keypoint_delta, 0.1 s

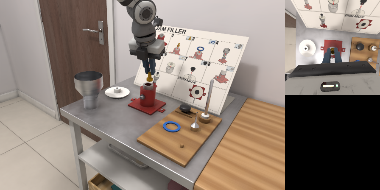R 36 246 691, 17 93 32, 88 0 -48, 12. Camera 1241, 1 45 89, 100 -3 0

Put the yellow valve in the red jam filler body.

R500502499510500495490500506
